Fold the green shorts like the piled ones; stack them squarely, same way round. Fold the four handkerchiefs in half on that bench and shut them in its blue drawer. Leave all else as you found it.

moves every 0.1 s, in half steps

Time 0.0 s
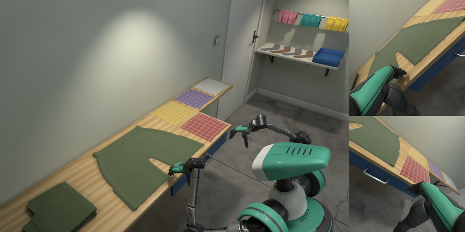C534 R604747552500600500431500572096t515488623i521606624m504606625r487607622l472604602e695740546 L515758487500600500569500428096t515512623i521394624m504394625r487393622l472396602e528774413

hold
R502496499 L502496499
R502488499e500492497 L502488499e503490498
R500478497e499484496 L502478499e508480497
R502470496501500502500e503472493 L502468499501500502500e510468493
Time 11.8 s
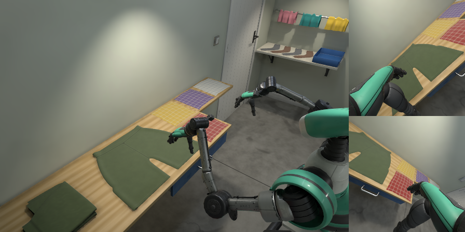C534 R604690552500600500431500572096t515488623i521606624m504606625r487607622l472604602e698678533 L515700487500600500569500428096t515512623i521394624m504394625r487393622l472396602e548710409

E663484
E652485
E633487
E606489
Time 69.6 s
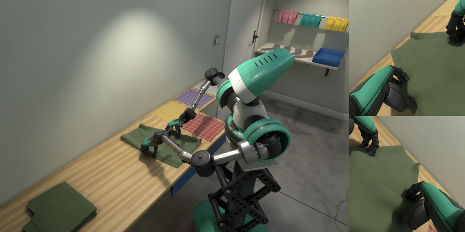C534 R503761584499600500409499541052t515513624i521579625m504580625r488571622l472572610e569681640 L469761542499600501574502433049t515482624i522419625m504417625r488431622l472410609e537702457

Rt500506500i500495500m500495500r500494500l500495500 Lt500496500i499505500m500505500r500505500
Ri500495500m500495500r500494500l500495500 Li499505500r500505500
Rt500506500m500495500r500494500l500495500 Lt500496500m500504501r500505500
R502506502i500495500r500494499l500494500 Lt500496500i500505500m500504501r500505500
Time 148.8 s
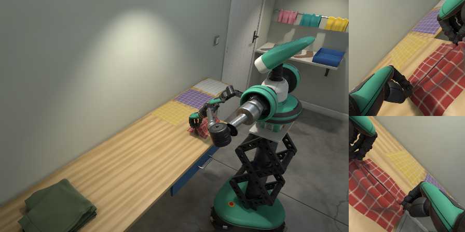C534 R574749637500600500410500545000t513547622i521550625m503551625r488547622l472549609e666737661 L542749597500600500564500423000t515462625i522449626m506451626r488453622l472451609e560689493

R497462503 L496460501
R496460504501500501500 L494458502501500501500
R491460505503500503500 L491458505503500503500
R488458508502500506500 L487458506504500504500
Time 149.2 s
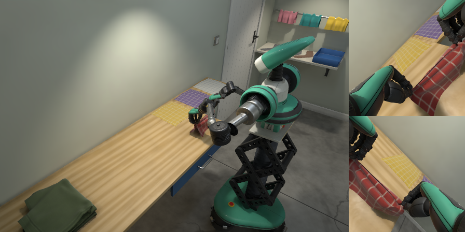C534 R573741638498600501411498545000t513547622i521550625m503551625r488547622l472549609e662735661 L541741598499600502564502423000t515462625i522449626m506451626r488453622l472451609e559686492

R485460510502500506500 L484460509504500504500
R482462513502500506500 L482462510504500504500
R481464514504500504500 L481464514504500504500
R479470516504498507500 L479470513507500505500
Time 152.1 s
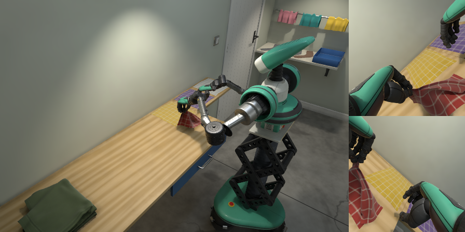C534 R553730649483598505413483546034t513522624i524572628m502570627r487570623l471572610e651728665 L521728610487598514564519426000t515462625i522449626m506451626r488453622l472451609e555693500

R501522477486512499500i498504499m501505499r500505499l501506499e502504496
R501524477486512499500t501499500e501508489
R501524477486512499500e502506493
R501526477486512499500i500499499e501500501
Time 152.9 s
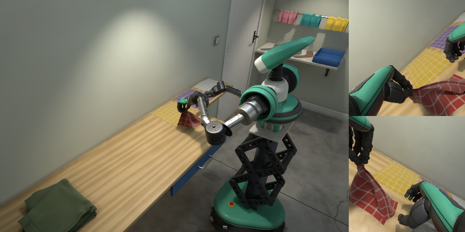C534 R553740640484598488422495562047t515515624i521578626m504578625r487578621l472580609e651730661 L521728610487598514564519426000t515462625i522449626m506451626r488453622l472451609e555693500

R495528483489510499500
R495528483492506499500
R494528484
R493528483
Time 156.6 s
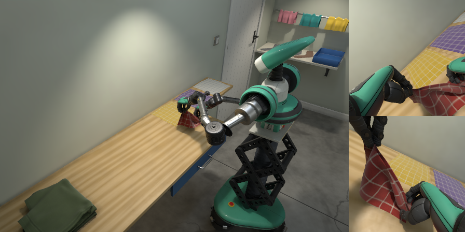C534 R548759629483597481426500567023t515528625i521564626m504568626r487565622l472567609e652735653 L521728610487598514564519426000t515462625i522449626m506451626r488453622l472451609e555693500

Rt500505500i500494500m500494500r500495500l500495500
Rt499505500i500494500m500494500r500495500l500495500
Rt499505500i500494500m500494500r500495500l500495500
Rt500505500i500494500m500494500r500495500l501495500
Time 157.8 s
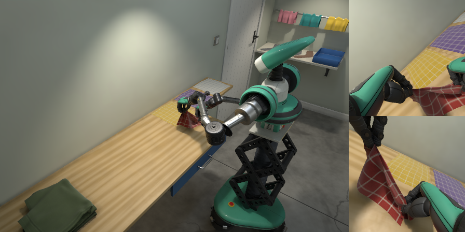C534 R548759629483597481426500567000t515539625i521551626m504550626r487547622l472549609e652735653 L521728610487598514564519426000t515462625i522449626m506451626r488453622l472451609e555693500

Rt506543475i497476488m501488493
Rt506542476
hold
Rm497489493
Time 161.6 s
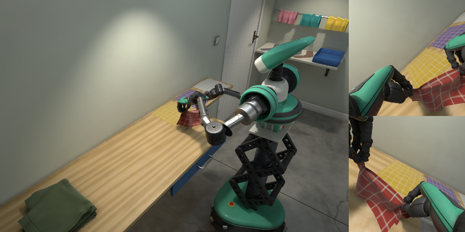C534 R549746639483597484422496562000t516541625i522550626m508550625r487547622l472549609e652731660 L521728610487598514564519426000t515462625i522449626m506451626r488453622l472451609e555693500

R502472517507498502500
R500472516505496503500
R501472513505496503500
R499472511508496503500
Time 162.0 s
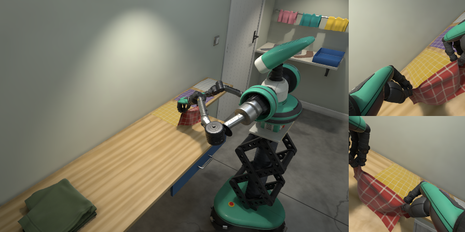C534 R550740642481597488420492560000t516541625i522550626m508550625r487547622l472549609e651730662 L521728610487598514564519426000t515462625i522449626m506451626r488453622l472451609e555693500

R498472513508498503500
R499472511507498505500
R498470510507496505500
R498470507508496503500
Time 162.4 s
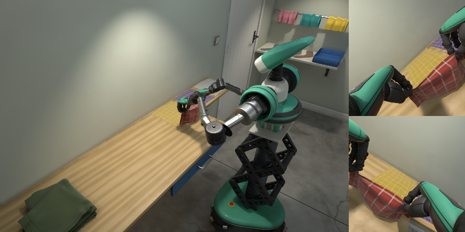C534 R549734644479597493419486557000t516541625i522550626m508551625r487547622l472549609e650728664 L521728610487598514564519426000t515462625i522449626m506451626r488453622l472451609e555693500

R497470505508498503500
R498472504507498505500e495488512
R497474503507498505500
R497480503505498503500
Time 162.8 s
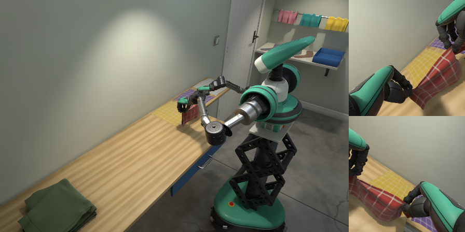C534 R548729645476597497419482556000t516541625i522550626m508551625r487547622l472549609e649725666 L521728610487598514564519426000t515462625i522449626m506451626r488453622l472451609e555693500

R499486501504498502500
hold
hold
Rm497488494
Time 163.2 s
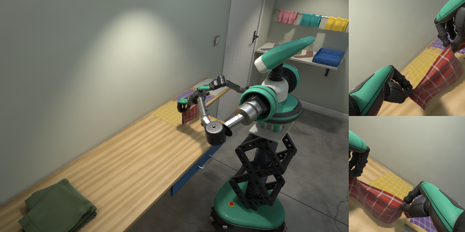C534 R548727646476597499419480555000t516541625i522550626m508551625r487547622l472549609e648725667 L521728610487598514564519426000t515462625i522449626m506451626r488453622l472451609e555693500

hold
hold
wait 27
R500502500 L500502500
R501508501500500503500 L501506499501500501500
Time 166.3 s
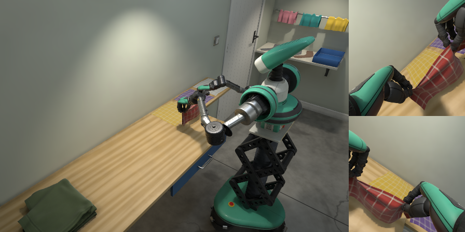C534 R548727646476597499419480555000t516541625i522550626m508550625r487547622l472549609e648725667 L521728610487598514564519426000t515462625i522449626m506451626r488453622l472451609e555693500

R501514501501500504500 L501512499503498503500
R503518500501500504500 L503516497504498502500
R506524500501500504500 L503520497505498503500
R506526500502500506500 L503522497504496504500
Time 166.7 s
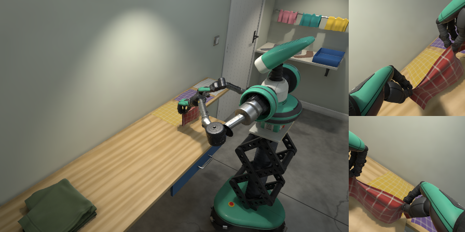C534 R548731646473596500419477555000t516541625i522550626m508550625r487547622l472549609e652727667 L521731610485597517565523427000t515462625i522449626m506451626r488453622l472451609e556693499

R506526498502502506500 L506524498504498504500
R504524496504502504500 L507524496504498504500
R507522493504500504500 L509522492507500505500
R513522491504500507500 L512522489507500505500
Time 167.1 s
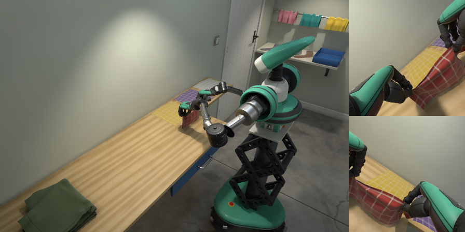C534 R549736645469595502421473555000t516541625i522550626m508550625r487547622l472549609e655729666 L523736609482596520565527429000t515462625i522449626m506451626r488453622l472451609e558693497

R516522488504502507500 L513522488505500506500
R518522487504502507500 L516522488505500506500
R518520487502502506500 L516520488504500504500
R516520488504500504500 L516520488504500504500
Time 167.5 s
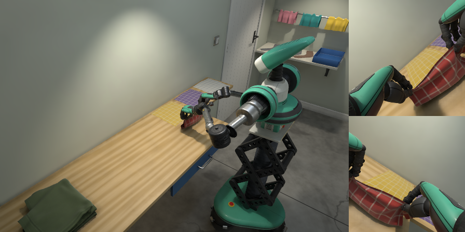C534 R553741643465593505423468555000t516541625i522550626m508550625r487547622l472549609e661732665 L525741607478595524564532430000t515462625i522449626m506451626r488453622l472451609e560692494

R516520488505500506500 L515520490505500503500
R516520488504500507500 L515522490507500505500
R516520488502502506500 L515520490505500506500
R515520487504502504500e518506500 L516520488504500504500
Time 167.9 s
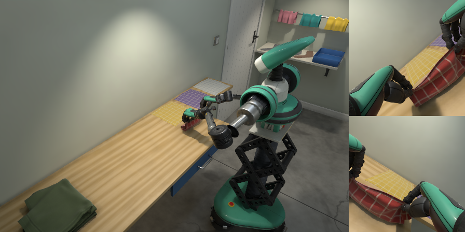C534 R556745641461592507424463554000t516541625i522550626m508550625r487547622l472549609e665734664 L528745605475593527563537432000t515462625i522449626m506451626r488453622l472451609e562691491

R516520488504502504500 L513520488504500504500
R516520488504500507500 L513520488504500504500
R518520487504500507500 L516520488505500506500
R516520485502502506500 L516520488507500505500
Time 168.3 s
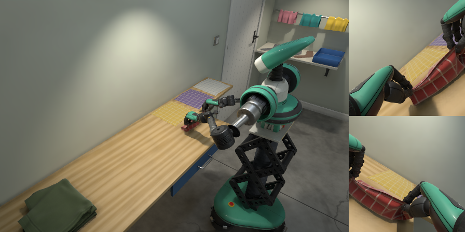C534 R559749638457590510426458553000t516541625i522550626m508550625r487547622l472549609e670736664 L531749603471591530562542433000t515462625i522449626m506451626r488453622l472451609e563690489

R518518487504502504500 L516520488505500503500
R516518488504502504500 L516518488504500504500
R516518488504500507500 L516518488505500506500
R516518488504500507500 L515518490505500506500
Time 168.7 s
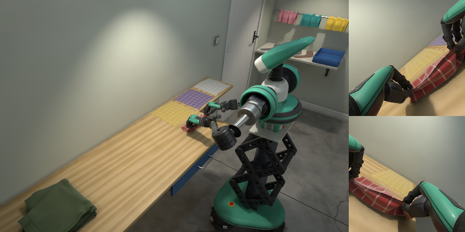C534 R563753636453588513429454553000t516541625i522550626m508550625r487547622l472549609e674737662 L534753600468589534560546435000t515462625i522449626m506451626r488453622l472451609e564690488

R519518486502500506500 L513518488504500504500
R516516485503502503500 L515516490503500503500
R516516485503502503500 L516516488504500502500
R518516487504500504500 L516518488504500502500
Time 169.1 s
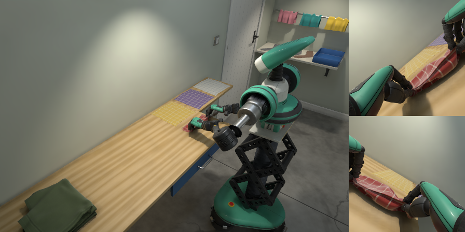C534 R566756633451586515431451553000t516541625i522550626m508550625r487547622l472549609e677739661 L537756598466587536559550436000t515462625i522449626m506451626r488453622l472451609e565691487

R518516490 L512516489503500503500
R515514490501500504500 L512512492503502503500
R510510491e506500500 L510508494
R507506493 L506506495501500501500
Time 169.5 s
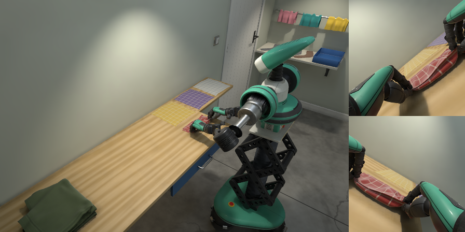C534 R569759631449584516432449552000t516541625i522550626m508549625r487546622l472549609e680739660 L540759596465585538558552437000t515462625i522449626m506451626r488453622l472451609e566691487

L503504497
R501502499
hold
hold
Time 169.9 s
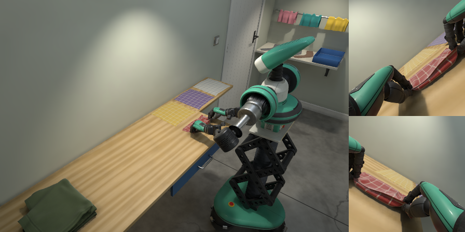C534 R569760630449584516432448552000t516541625i522550626m508549625r487547622l472549609e680739660 L540760596464585539558553437000t515462625i522449626m506451626r488453622l472451609e566691487

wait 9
R501498499t504536480i497481491m497492495r500503500l500502500 L501498499499500499500t505463481i497520490m499509495r500498500l500498500
R503496497499500499500t501515492i499499498m496503498r499511501l499508501 L501496499497500497500t502483492i499505497m499497498r500492500l499491501
R503496497t500493499i499512500m498513500r500515500l499518501 L501494499497500497500t500505499i499488501m499489499r500482500l499484501
R503496500499500496500t500485500i499516501m499512500r500516501l500518500 L503496497t500512500i499484501m500483501r500486500l500483500
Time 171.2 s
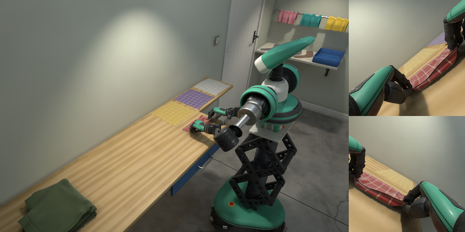C534 R570759630449585516432449552000t515542623i521554626m504555624r487556622l471558610e680739660 L540759596466586537558551437000t515460623i522446626m504446625r487444622l471443610e566690486

R504496499t501481501i499516499m499515501r501509499 L503496497497500497500t500516501i499482500m500484501r500492499l501489499
R503494497499500496500t500488501i500508500m499508501r500507499l501505499 L503496497t500510501i500492499m500492501r500494500l501494499
Rt500497500 L501494499497500497500t500503500i500499499
R501496499499500499500i500499500 L503496497496500498500m500501500
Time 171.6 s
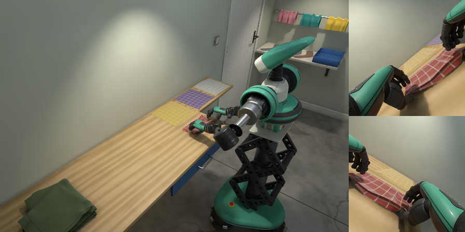C534 R571759630452586515430451553028t515525624i521568626m504568626r487567621l472570609e680739660 L541758595467587536559549436028t515474624i521431626m504432626r488433622l472431609e566689486

R501498499499500499500i500499500
R501498499
hold
hold
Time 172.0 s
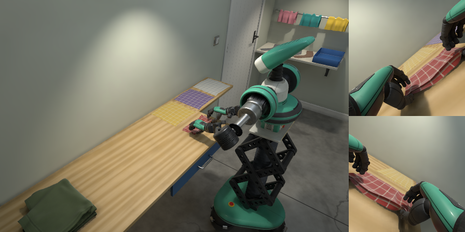C534 R571758629452587515430452553027t515526624i521567626m504568626r487568621l472570609e680739660 L541758595468588535559548435026t515474624i521433626m504433626r488432622l472431609e566688486

R507498496497500497500 L504498499497500497500
R513498491496500493500 L507498496495498494500
R513496491494498490500 L507494496492498491500
R510490494491496487500 L503488497488500489500
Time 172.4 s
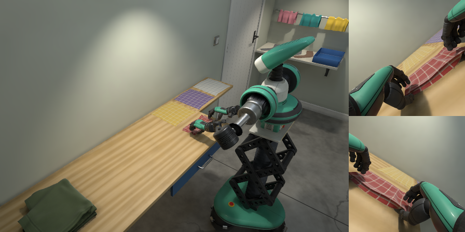C534 R573758628456589512428457554027t515526624i521567626m504568626r487568621l472570609e680740660 L543758594471590532562543434026t515474624i521433626m504433626r488432622l472431609e565687486

R504474507490496482500 L494472502487500488500
R497460518488496481500 L487460506485500486500
R491450526488498481500 L481450509484498485500
R487450530490498482500e461484519 L478450511485498484500
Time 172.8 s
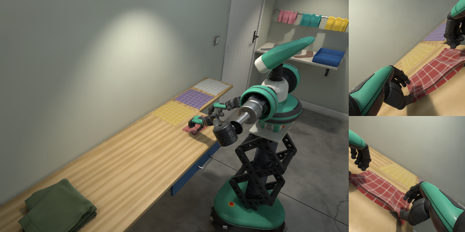C534 R573751631467594504422471555026t515526624i521567626m504568626r487568621l472570609e676738661 L541751595479595522565530431026t515474624i521433626m504433626r488432622l472431609e564682487

R485454532493498483500 L479454513490498485500
R482460531495498486500 L478460514492496485500
R481464530497500487500 L475464517494494487500
R478466533497500487500 L473466518494494487500
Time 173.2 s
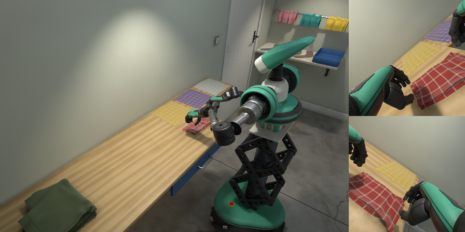C534 R570743637478597499419482555026t515526624i521567626m504568626r487568621l472570609e668735664 L536742597489598515570518431026t515474624i521433626m504433626r488432622l472431609e562684489

R474468534497500487500 L472468519494494487500e483528526
R471470536497502487500 L469470522494494487500
R466472538497502487500 L466472525495494488500
R465474539495500488500 L466476525494494490500
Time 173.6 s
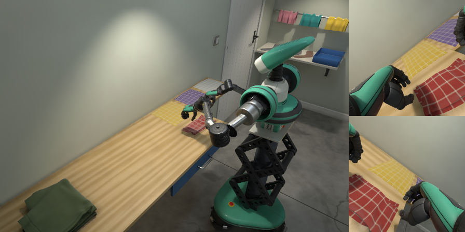C534 R564737644487599497418491556026t515526624i521567626m504568626r487568621l472570609e659731666 L530736602498599510574509433026t515474624i521433626m504433626r488432622l472431609e559691495

R466478538495500488500 L467480523494494490500
R470482532496500490500 L470482524495494491500
R476488524499500493500 L476486518496496493500
R483492517499500496500 L484492512499498496500
